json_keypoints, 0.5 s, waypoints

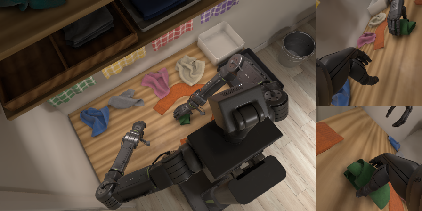R 378 -15 834, 0 0 -100, 24 97 0, 81, tips 13 -10 103, 18 88 105, 3 89 105, -10 90 102, -23 88 86. L 395 245 937, 1 0 -100, -76 64 -1, 47, tips 13 -9 104, 18 -68 106, 3 -69 106, -11 -69 102, -23 -70 92. Base. Camera -42 253 2288, 36 -11 -93, -51 -85 -10
{"right": {"points": [377.8, -15.2, 954.0, 365.6, -63.8, 833.9, 389.6, 33.9, 834.1], "thumb": [13.0, -10.2, 102.9], "index": [17.7, 88.0, 104.6], "middle": [3.4, 89.3, 105.0], "ring": [-10.5, 89.9, 101.9], "little": [-23.5, 87.7, 85.8]}, "left": {"points": [394.3, 244.7, 1056.6, 369.9, 266.2, 936.4, 420.9, 223.3, 936.8], "thumb": [12.6, -9.4, 104.0], "index": [17.7, -68.4, 105.6], "middle": [3.5, -68.7, 105.8], "ring": [-10.9, -68.6, 101.9], "little": [-23.1, -70.0, 91.7]}, "base": [0.0, 0.0, 0.000]}

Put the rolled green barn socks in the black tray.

{"right": {"points": [377.4, -14.7, 938.8, 365.6, -63.3, 818.7, 389.5, 34.4, 819.0], "thumb": [12.4, -9.7, 103.1], "index": [17.8, 89.7, 104.5], "middle": [3.4, 89.5, 105.0], "ring": [-10.7, 89.4, 102.4], "little": [-23.4, 87.9, 85.9]}, "left": {"points": [394.6, 244.6, 1056.5, 370.2, 266.1, 936.3, 421.1, 223.1, 936.7], "thumb": [12.5, -9.2, 104.0], "index": [17.7, -68.6, 105.6], "middle": [3.5, -68.8, 105.7], "ring": [-10.9, -68.8, 101.9], "little": [-23.1, -69.5, 91.7]}, "base": [0.0, -0.2, 0.000]}
